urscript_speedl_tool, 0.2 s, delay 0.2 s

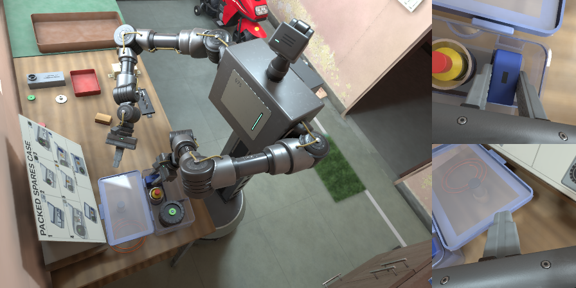R -133 1053 544, -10 57 -81, -99 0 13, 0. L 20 1110 527, -45 87 -17, -35 0 93, 31. Base. Camera 1169, 21 81 55, 97 -26 0

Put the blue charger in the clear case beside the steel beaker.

speedl(in_tool([0.000, 0.000, 0.000, 0.00, 0.00, 0.00]), a=5) # right
rq_move(255) # right
speedl(in_tool([0.000, 0.000, 0.000, 0.00, 0.00, 0.00]), a=5) # left
rq_move(255) # left
set_base([0.000, 0.000, 0.00])
